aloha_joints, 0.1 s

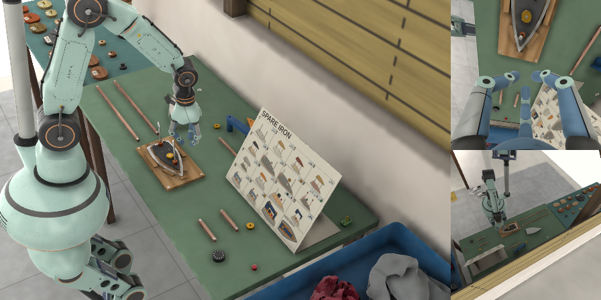R joints 13 8 126 3 39 0, 346 -83 174, 0 0 -100, 96 -27 0, 23, tips 0 -20 146, 17 10 146, -17 9 146. Torso joints 276. Base. Camera -246 -1327 1246, 39 67 -63, 86 -51 0
[0.230, 0.136, 2.200, 0.051, 0.672, 0.004, 0.16, 0.000, -0.020, 0.146, 0.017, 0.010, 0.146, -0.017, 0.009, 0.146, 0.276, 0.000, 0.000, 0.000]

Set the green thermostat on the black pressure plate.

[0.231, 0.136, 2.200, 0.052, 0.672, 0.001, 0.16, 0.000, -0.020, 0.146, 0.017, 0.010, 0.146, -0.017, 0.009, 0.146, 0.276, 0.013, -0.030, 0.000]
